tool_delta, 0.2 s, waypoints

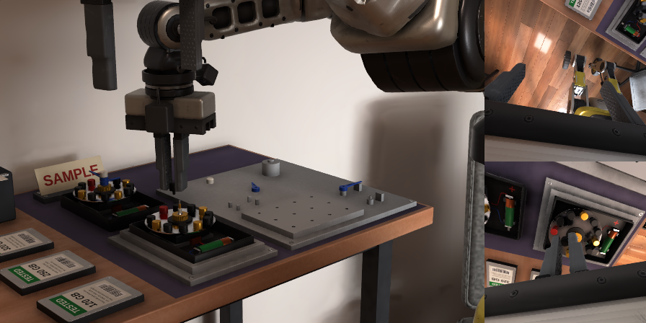R -95 331 1028, 1 100 0, 94 -1 -33, 11. L -86 124 733, 0 100 0, 57 0 82, 110. Base. Camera 1266, 0 28 96, 100 1 0

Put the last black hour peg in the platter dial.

R487480511501500500497 L500500500500500500500 B500500500
